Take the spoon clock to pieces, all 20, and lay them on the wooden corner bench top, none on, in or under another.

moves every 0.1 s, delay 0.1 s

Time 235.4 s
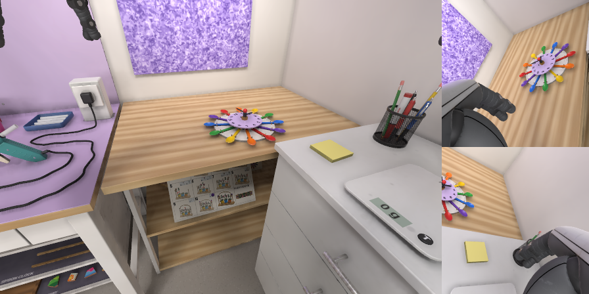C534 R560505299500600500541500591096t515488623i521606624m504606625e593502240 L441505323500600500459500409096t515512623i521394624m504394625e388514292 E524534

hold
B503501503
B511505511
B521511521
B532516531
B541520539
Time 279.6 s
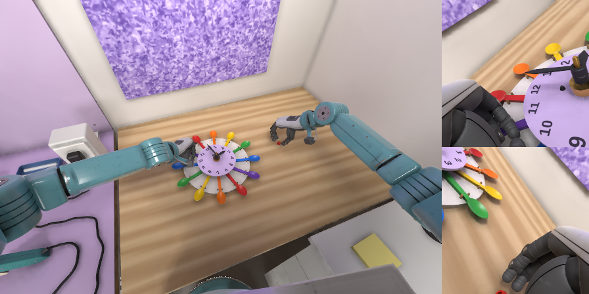C551 R555638370498600502430497572021t514529625i523564625m507564625e595584286 L473644351523597504487507401000t518462605i519445607m507456574e407577279 E491551

R500484502 Lt498504504
R500489502
R500495503 Lt498504505i498494505
Lt498505505
R500502502 Li499493505
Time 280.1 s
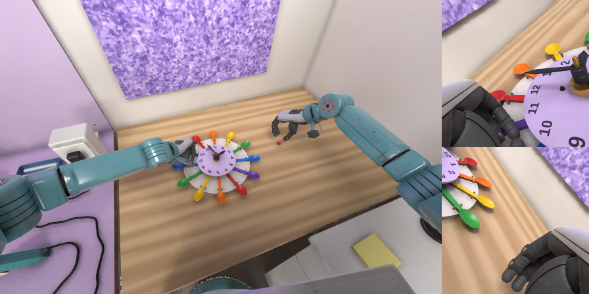C551 R555632370498600502430497572020t515529625i524564626m507564625e597582286 L473644351523597504487507401000t518462606i519445608m507456574e407577279 E491551

hold
hold
Rt501496500i500506501m499497497 Li498492504
Rt500484502i498520503m498485485 Lt497506504
Rt500469501i497532501m499482469
Rt500465498i494532497m501485460 Li498492504
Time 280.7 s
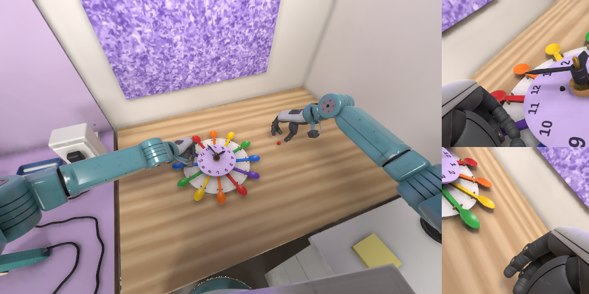C551 R555632370498600502430497572032t515519626i523579629m505553615e597582286 L473644351524597504487507401000t518462606i519444608m507456574e406577279 E491551

Rt501475496i494520495m501494470 Li498492504
Ri495509497 Lt498507504
Rm500499494 Li498492504
Rm500501495
Lt498507505
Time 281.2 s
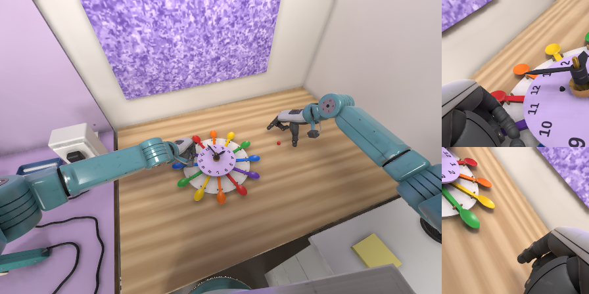C551 R555632370498600502430497572070t516488623i516605624m506543577e597582286 L473644351523597504487507401000t517462606i519444608m507456574e407577279 E491551

Li498491504
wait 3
Lt498508505
Rt500505501i500499500
R496501501500498500500t499511501i499494501
R491500499500495500500t499514500i499489501 Li498492505
R484499496500492500500t500513496i500485497
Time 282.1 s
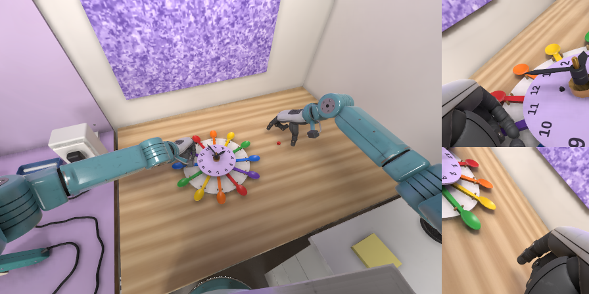C551 R554632369498600502429497570061t515496624i515600625m506544574e597582286 L473644351523597504487507401000t517462606i518443607m507456574e407577279 E491551

R478499494500488500500t500512490i500487492
R472498492500485501500t501512484i501488485 Li498493505
R468497490500483501500t501510487i501489486 Lt499508505
R466496489500482500500t501511492i501490491
R466496489499482500500t501510497i501490497 Lt499508505
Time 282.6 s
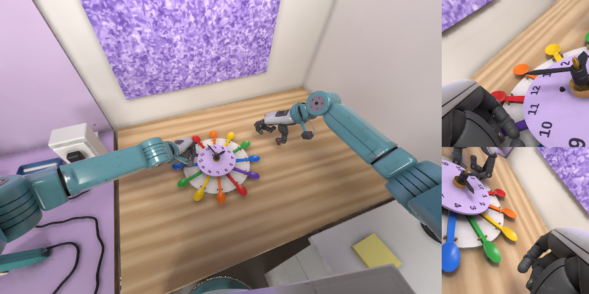C551 R540630364497600503414496551029t516516608i516577609m506544574e593583288 L473644351523597504487507401000t517462606i519443608m507456574e407577279 E491551

R466496490499482501500t501511499i501489500
R466497489499482501500t500503499i501497499
R466496489500482500500t499495500i500501500 Li498492505
R466496489500482500500t499498500i500497500
R466497490500482501500t500502500 Lt499508505
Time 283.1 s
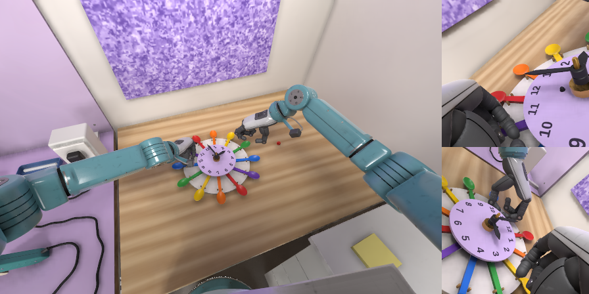C551 R522627357496600501402496520019t517523606i517569607m506544574e584583294 L473644351523597504487507401000t517463606i519444608m507456574e407577279 E491551

R466497489499482501500
R466496489499482500500t501504500
R466496489499482500500t501504499i501498499
R468497490499482501500t501512495i502488494m500500498
R470498491500483501500t500501500i500499500m500500501
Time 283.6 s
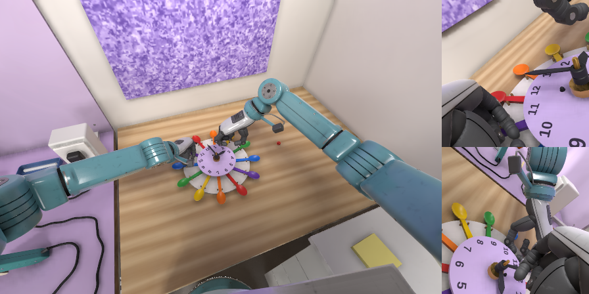C551 R504624351495600499401495487010t517529606i518564607m506544574e572582300 L473644351523597504487507401000t517463606i519444608m507456574e407577279 E491551

R474502492500486500500i499503502m500500501
R479505494500490500500t500496503i499506503
R488512498499494500500
R495519501
R499521502500499500500
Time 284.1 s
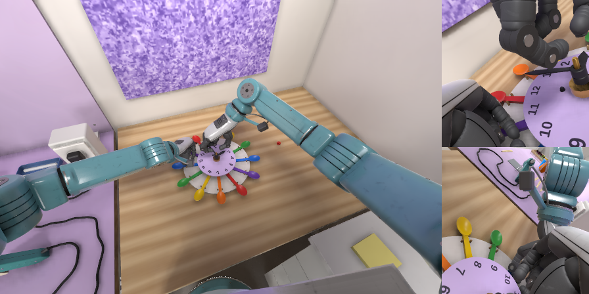C551 R494627347495600498406494467009t518530607i518564608m506544574e560580303 L473644351523597504487507401000t517463606i519444608m507456574e407577279 E491551

R500519502
R500514502
R500510502
hold
R500503502
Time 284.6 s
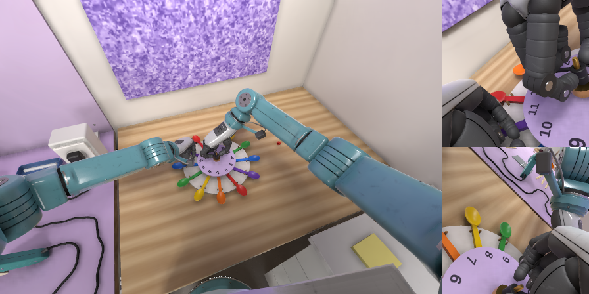C551 R494634347495600498406494467010t518530607i518564608m506544574e557581302 L473644351523597504487507401000t517463606i519444608m507456574e407577279 E491551

Lt500508505
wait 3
Li498492506
R500502503
R500503504
R500503504 Lt500507504i498491505
Rt500499500
hold
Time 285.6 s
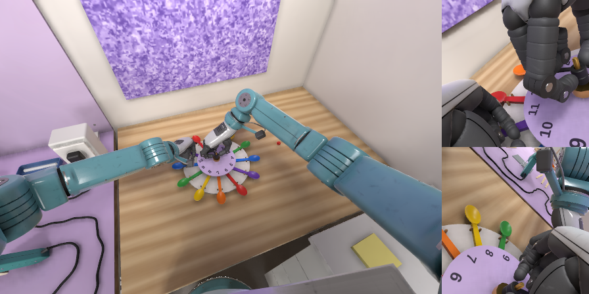C551 R494634347495600498406494467009t518530606i518564608m506544574e557581302 L473644352524597504487507401000t518463606i519444608m507456574e407577279 E491551

Rt499499500
Rt499502500i500498500
Rt499504500i500495500
Li498490505
Rt500503501i500495500
Ri501495500
Rt501497500i501495500 Lt500506504
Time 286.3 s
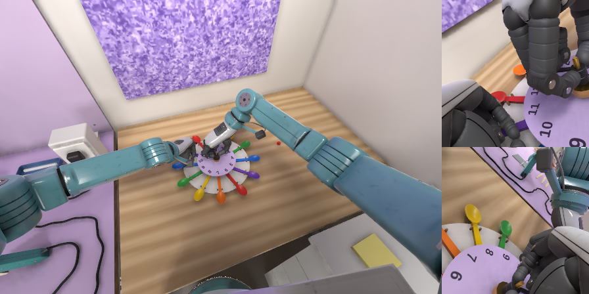C551 R494634347495600498406494467003t517533606i518559608m506544574e557581302 L473644352524597504487507401000t518463606i519444608m507456574e406577279 E491551

Rt501500499i501498498
Rt501504497i501495496m500500497
Rt501509496i501494495
Rt500507497m500500497
Rt500508497i501492496m500500497
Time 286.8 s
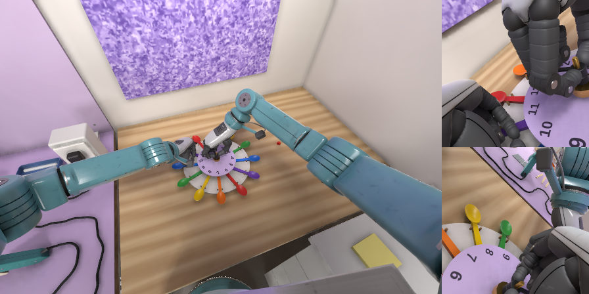C551 R494634347495600498406494467002t518534605i519558607m506544571e557581302 L473644351523597504487507401000t518463606i519444608m507456574e407577279 E491551

Rm500500497 Lt500506503
Rm500500497
Rm500500497
R500501502
R500499502m500500497
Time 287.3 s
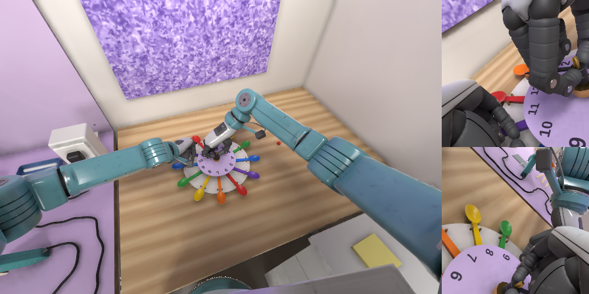C551 R494634347495600498406494467002t518534606i518558608m506544567e557581302 L473644352524597504487507401000t518463605i519444608m507456574e407577279 E491551

R500496502
R500492502
R500489502m500501498
R500487503 Lt499505504
R501485503
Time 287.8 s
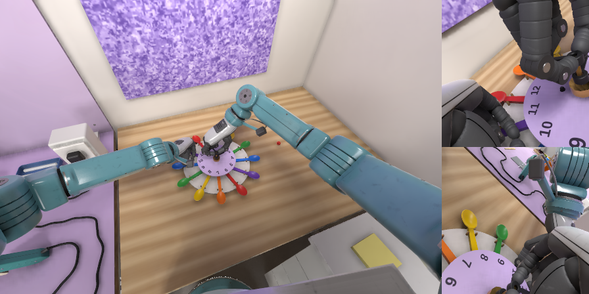C551 R494630347495600498406494467002t517534606i518558608m506545563e558581302 L473644352524597504487507401000t518463605i519444608m507456574e407577279 E491551

R512486504499503500500e516496502
R525490507499506500500 Li497490505
R542498510499509500500
R553506512499511501500
R559510514500513500500
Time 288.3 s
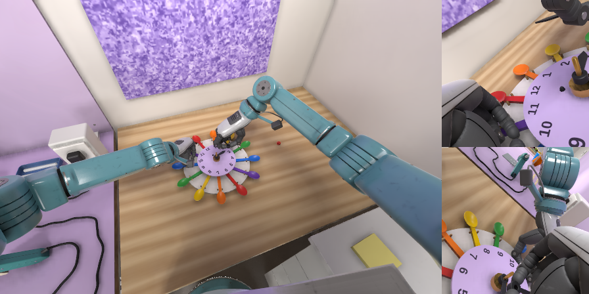C551 R507625350494600498403494476002t517534606i518558608m506545563e568580302 L473644351524597504487507401000t517463605i519443608m507456574e407577279 E491551

R560511514500513500500
R560510514500513500500
R561511514499513500500
R560511514499513500500 Li498490506
R559511514500514500500 Lt500505504
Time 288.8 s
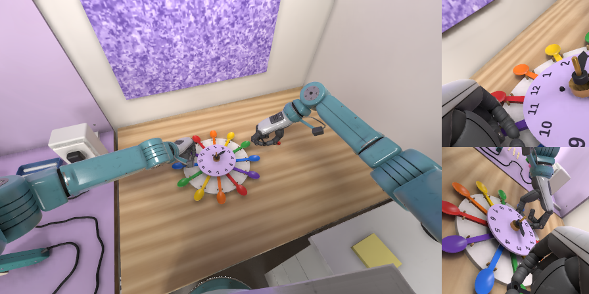C551 R538629356493600500400493500002t517534606i518558608m506545563e587581294 L473644351524597504487507401000t517463605i519443608m507456574e406577279 E491551

R558513513500513499500
R554516512500512499500e515494494
R541523510500509499500e506497498
R526529507500506500500e497501502 Li497490506
R511529505e491504504
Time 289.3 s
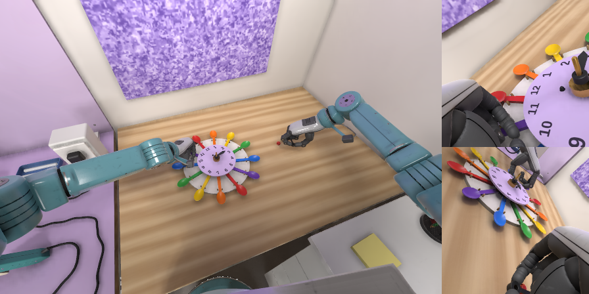C551 R565638360494600501402494520002t517534606i518558608m506545563e596579290 L473644352523597504487507401000t518462605i519443608m507456574e406577279 E491551

R504524504
R500518502
R500512502
R499507502
hold
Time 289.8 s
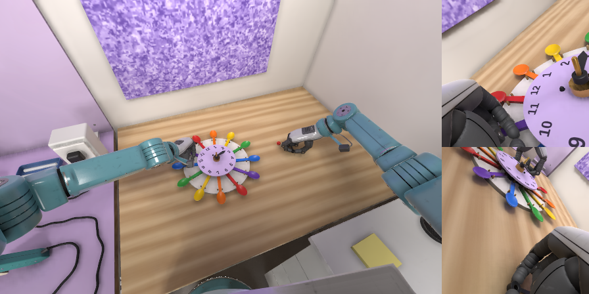C551 R567647361493600502403493522002t517534606i518558608m506545563e591581292 L473644351524597504487508401000t518462605i518443608m507456574e406577279 E491551

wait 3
R500503502
Lt499506505
hold
hold
Rt501504498i501495498
R500502502t500501500i500499500 Li498491506
Rt500499500i500501500
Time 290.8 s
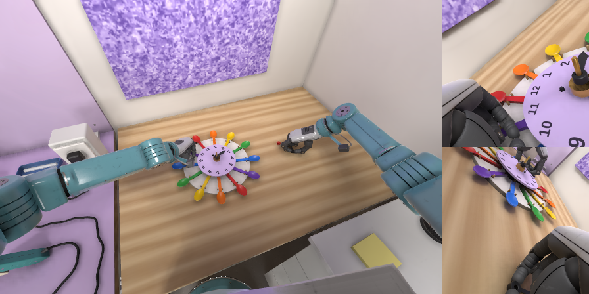C551 R567647361494600502403494522002t517534606i518558608m506545563e591581292 L473644351524597504487507401000t518462606i518443608m507456574e407577279 E491551

R500501502t500498500i500502500 Lt500506504
Rt500497500i500502499
R500500502t500497500i500503499
R500497502t500496500i499504500m500500501
R500493502t500498500i499504500m500499505
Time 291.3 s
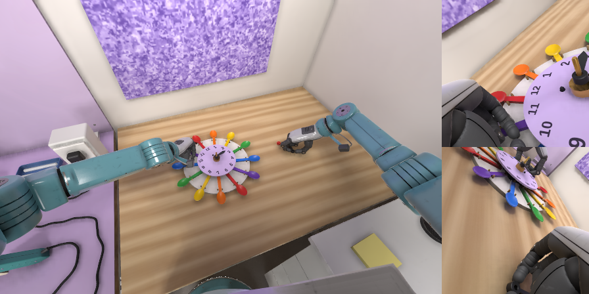C551 R567646361494600502403494522007t517531606i518561607m506545563e591581292 L473644351524597504487507401000t518462606i519443608m507456574e407577279 E491551

R500487502m500498507
R498482502m500499507
R490478500499501500500m500500506
R478477498499503500500
R462482495500505500500
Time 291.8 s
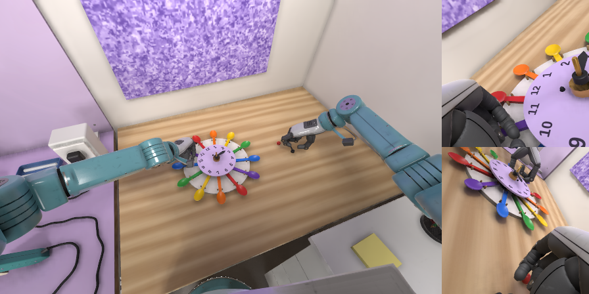C551 R565638361494600501403494522010t517529606i518565608m506543571e596580289 L473644351524597504487507401000t518463606i519443608m507456574e406577279 E491551

R448489492500506500500m500500501
R441494491499506500500m500500501
R439495491499506501500
R439496490500507501500
R439497490500507501500
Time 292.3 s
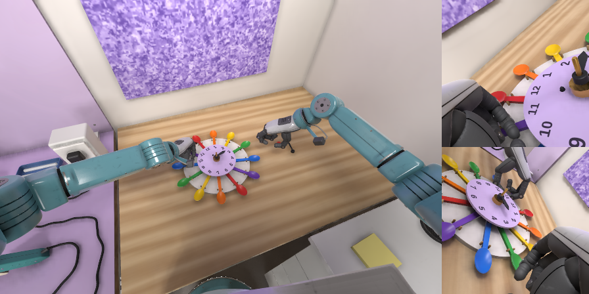C551 R539631356495600502405495532010t517529606i518565608m506543574e595584287 L473644351524597504487507401000t518463606i519443608m507456574e407577279 E491551

R439497490500507501500
R439496491500507500500 Li497491506
R440497491500507500500
R444500492500506501500
R459509494499504501500
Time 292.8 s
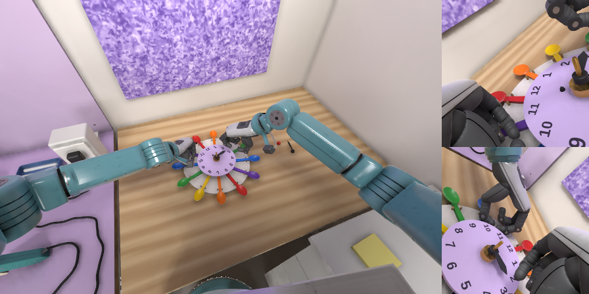C551 R507628350495600503410494544010t517529606i518565608m506543574e581589290 L473644352524597504487508401000t518463606i518444608m507456574e407577279 E491551

R474517497499503500500
R488520500 Lt499506504
R496518501
R500514502
R501511502
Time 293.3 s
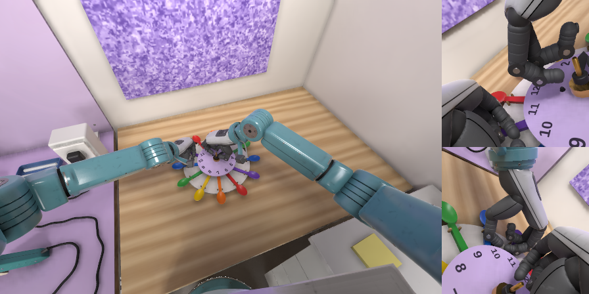C551 R494635348495600502413494548010t517529606i518565608m506543574e572593290 L473644352524597504487508401000t518463606i518444608m507456574e407577279 E491551

R501507502
R500504502
R500504502500500500500t500500501 Li498490505
hold
Lt500506504
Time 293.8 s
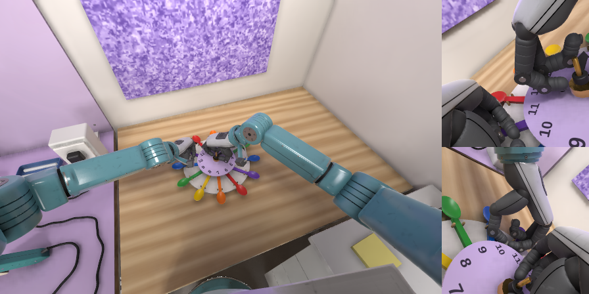C551 R494637348495600503413494548010t517529605i518565608m506543574e571594289 L473644352524597504487508401000t518463606i518444608m507456574e406577279 E491551

Rt500504501i500495500
hold
Ri500495500
Rt500503501i500500499
hold
Rt501503500
Rt501503500i500500501
hold
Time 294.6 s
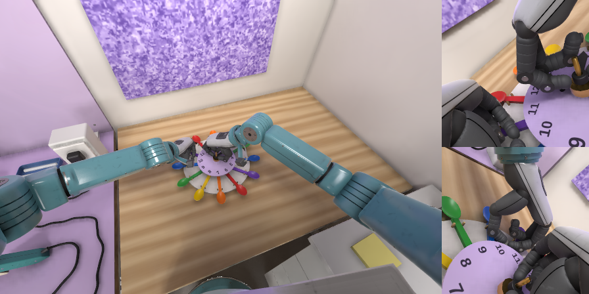C551 R494637348495600503413494548004t517533606i518562607m506543574e572594289 L473644352523597504487507401000t518462606i518443608m507456574e406577279 E491551

Rt500499500
R499504502t500502499i500497498m500500499
R499502502t501505498i501494497m500500497
R499499502t501508497i501493496
R499494503i501495498m500500497
R499488503t501508497i501494498m500500497 Li497491505
R500483502m500500497 Lt499507504
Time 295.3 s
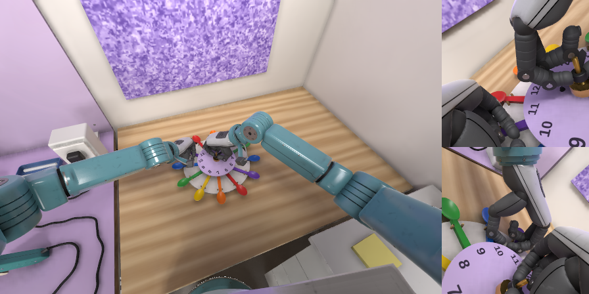C551 R494635348495600503413494548001t518535605i519558606m506543570e572593289 L473644351524597504487507401000t518462606i518443608m507456574e406577279 E491551

R499480502m500500497
R505481507500501500500m500500497
R516485515500504500500t501508496i502493496m500500497
R530494524499508500500m500500497
R540502531499510500500
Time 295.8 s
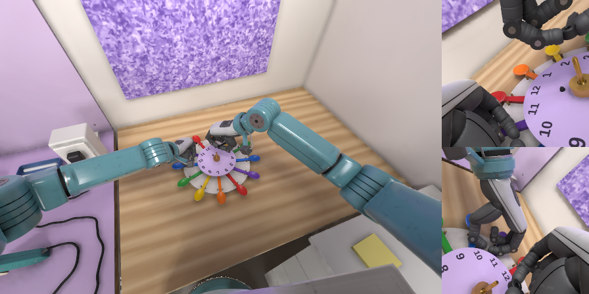C551 R499626351495600504415493552000t518536605i519559607m506543565e574591291 L473644351524597504487507401000t518463606i518443608m507456574e407577279 E491551

R545508535499511500500
R547509536500512500500t501507497m500501499
R547509536500512500500
R548510536500512499500
R546510536500512500500
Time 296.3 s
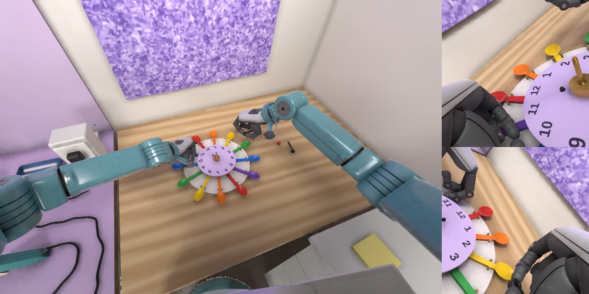C551 R523629368495600504427494568000t518536605i520559607m506544563e582587292 L473644351524597504487507401000t518463606i518443608m507456574e407577279 E491551

R547510536500512500500
R545512535500512499500
R543515534500511499500
R535520528500509500500 Lt500506504
R524526520501507500500 Li498491505
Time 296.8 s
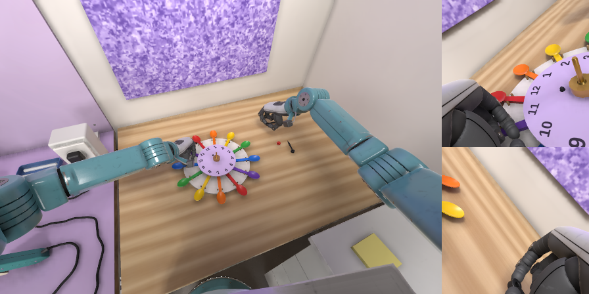C551 R547634385496600504443494582000t518536605i520559607m506544563e582582296 L473644351524597504487507401000t518463606i518443608m507456574e407577279 E491551

R512529511
R504527506500501499500
R500521503
R499515502
R500509502
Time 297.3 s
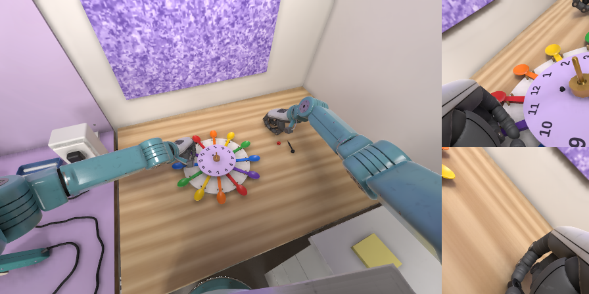C551 R552646389496600505446494584000t518536605i520559607m506544563e575581299 L473644351524597504487507401000t518463606i519443608m507456574e407577279 E491551

R499505502
hold
hold
Rt501504499i500496498
R500502502t501500500i500499500
R500501502t500499500i500501500
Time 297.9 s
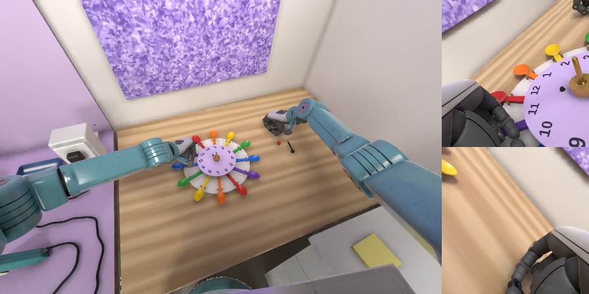C551 R551647389496600505446494584001t518536605i519559607m506544563e573581300 L473644352524597504487507401000t518463606i519443608m507456574e407577279 E491551

Rt500498500i500501500
R500501502t500498500i500502499
R500500502t500497501i500503499
R500497502t499493501i499507500m500499504
R500494502m500500506
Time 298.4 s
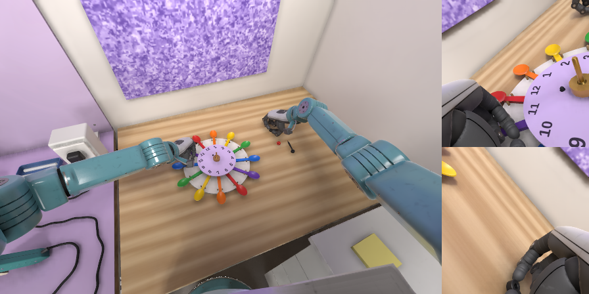C551 R551646389497600505446494584006t518532606i519563607m506544563e574581300 L473644351524597504487507401000t518463606i519443608m507456574e407577279 E491551

R500490502i498503501m500500506
R500487502m500500506
R500485502i499500500m500500505
R499486501
R500492502m500500502
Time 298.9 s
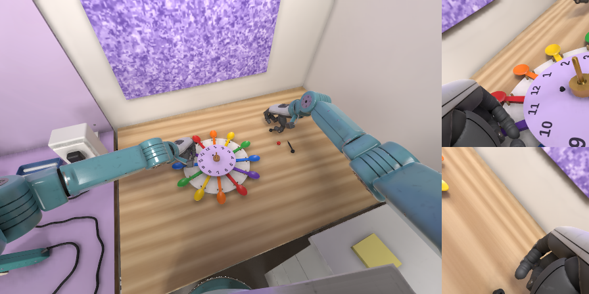C551 R551639389497600505446494584014t517527606i517567608m506544573e578581298 L473644351524597504487507401000t518463606i519443608m507456574e407577279 E491551

hold
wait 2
Rt500499501i500501502m500500501
Rt501494509i500509511m499501512
Rt502480517i501523517m498514534
Rt500469515i504532513m499544546
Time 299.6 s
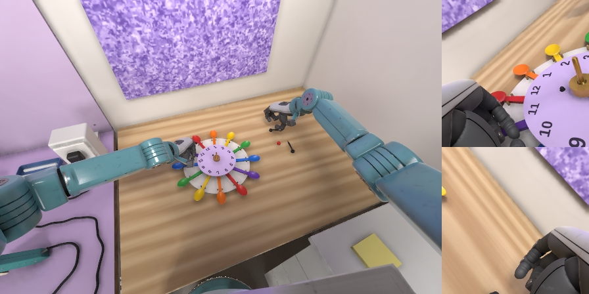C551 R551637389496600505446494584017t517525609i517570612m506543578e579581298 L473644351524597504487507401000t518463606i519443608m507456574e407577279 E491551

Rt498470507i506523505m501557535
Ri505510500m502546515
Rt498492498i503505498m502524501
hold
hold
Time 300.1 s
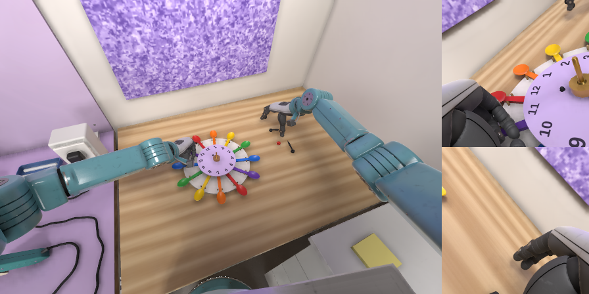C551 R551637389496600505446494584096t516490624i523603625m506603626e579581298 L473644351524597504487507401000t518463606i519443608m507456574e407577279 E491551

Rm500501500
hold
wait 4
R494501498500497500500t500504501i501501499m500498500
R488499493500493500500t500512502i501496500m500492501e506501497
R480497486499488499500t500517501i501491499m500487500
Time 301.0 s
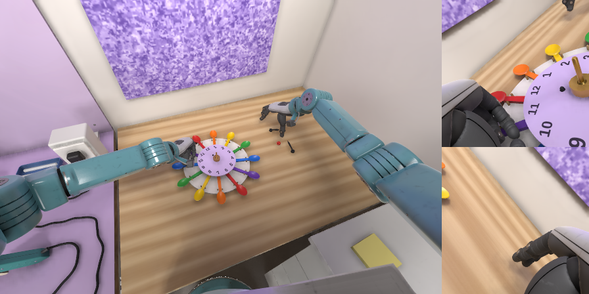C551 R550637388496600505444494583096t515490623i523600626m507605625e579581298 L473644351524597504487507401000t518463606i519443608m507456574e407577279 E491551

R473495482499484499500t500514501i500494499m500488500
R467494478499481500500t500511500i500496498m500489500 Lt499506505
R466494477498480500500t500512500i500494499m500488500
R466494476498480499500t500513500i500489500m500488500
R465493477499480499500t500511500i500488500m500488500 Lt499506504
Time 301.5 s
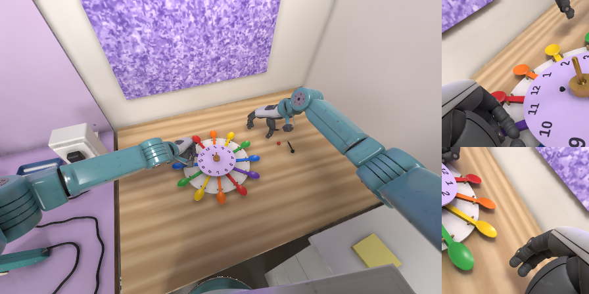C551 R534633376497600503421496561059t515512625i524588625m507585625e581583296 L473644352524597504487507401000t518462606i518443608m507456574e407577279 E491551

R465493477499480499500t500509500i500488500m500488500
R465493477499480499500t500507500i500488500m500489500
R465493477498480500500t500502500i500495500m500495500
R465493476498479500500t500499500i500498500m500499500
R466493476499479499500t500509498i499495499m500495499
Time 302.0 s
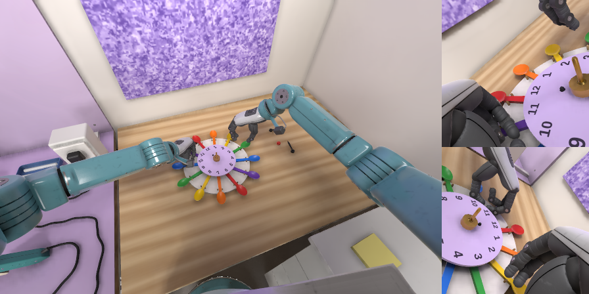C551 R516629363498600501404498529033t515523625i524572626m507570625e577583297 L473644352524597504487507401000t518462606i518443608m507456574e407577279 E491551

R465493476499480499500t500502500i500497500m500498500
R466494478499481499500t500509498i500495499m500495499
R468497479499482499500t500497500i501500500m500501500
R474501483500485499500i500501500
R480507487499488500500
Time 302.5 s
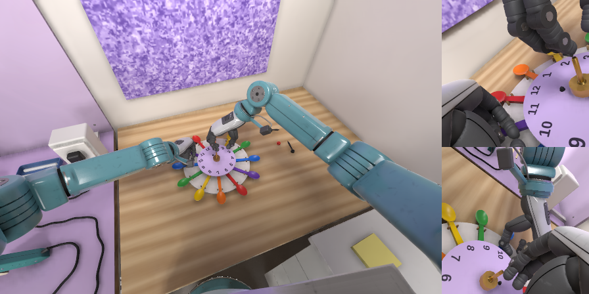C551 R498625350500600500400500494023t515528624i524566625m507567625e568582300 L473644351524597504487507401000t518462606i518443608m507456574e407577279 E491551

R489516494499493500500 Li497491506
R496521500
R500521502
R501517502
R501513502
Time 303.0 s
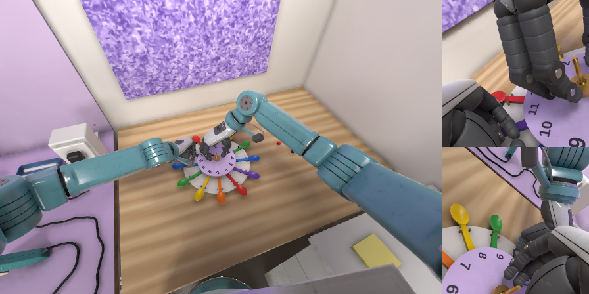C551 R494633347500600500401500485028t515525624i524569625m507568625e562584300 L473644352524597504487507401000t518463606i518443608m507456574e407577279 E491551

R500509503
hold
Li498491505
R500504502
Rt499500501
hold
R503504508
R510504518
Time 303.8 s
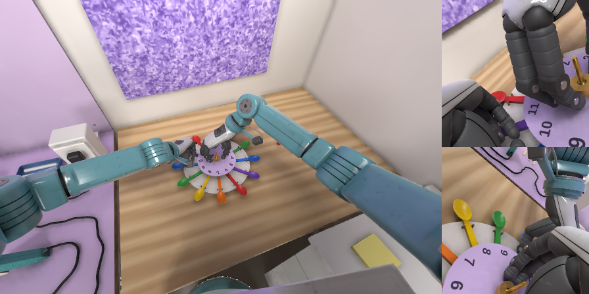C551 R494635347500600500401500486029t516525624i524569625m507568625e562585299 L473644352524597504487508401000t518462606i518443608m507456574e407577279 E491551

R511504518t497499500
R506504505t497498500
R504505492t499499500i499494500 Li498492505
R505505486t500499500i499493499 Lt500507504
R507505485i500493499m499497500
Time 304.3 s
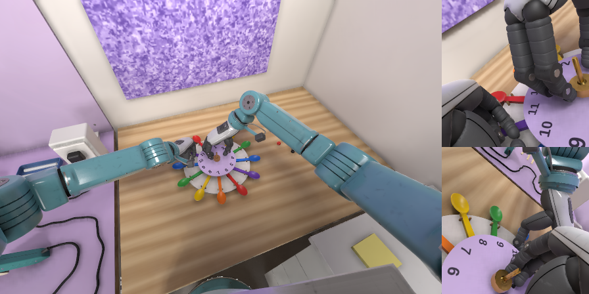C551 R496635349499600500401499486032t514525625i524573626m507571625e562584300 L473644351524597504487507401000t518462606i518443608m507456574e407577279 E491551

R509505486t502499500i500493499e519506493
R500505489i500495499m500495499
R480505495t501500500i500501500m501492499
R474505502m501493499
R485504508m501498500 Li498491505
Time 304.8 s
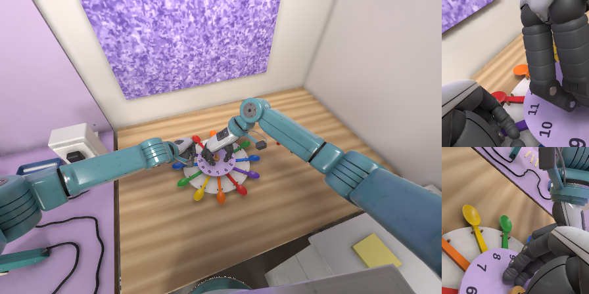C551 R494635343500600500401500486031t515522625i524566625m506569625e565586298 L472644352523597504487507401000t518463606i519444608m507456574e406577279 E491551

R498504512t500504499i500501500m500502500
R500504514t497507499i500501500
R496504515t494506499
R492504516t492504499m500499500
R501504517t491511498i500496499m500496499 Lt499506504
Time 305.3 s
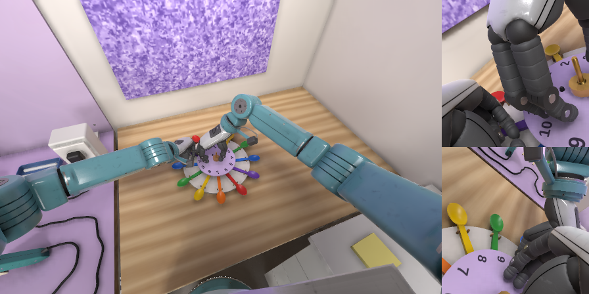C551 R491635347501600499401501486033t525521625i524569625m506568625e558584301 L472644352523597504487508401000t518462606i518443608m507456574e406577279 E491551

R519504517t492523495i499492498m500492497
R526504510t498532490i498487496m499488495
R515503498t497495501i500504501m500505501
R506503488t498485504i501503501
R505504483
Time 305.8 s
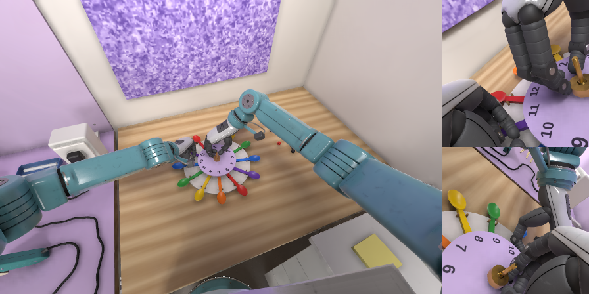C551 R496635351499600501401499486008t517541619i522569625m506560622e561582301 L473644351524597504487507401000t518463606i519443608m507456574e407577279 E491551

R507505482t500494502m500505502
R509505484i501495500
R499504489i500496500m501497500
R479505495i500499500m501494499
R473505502m501494499
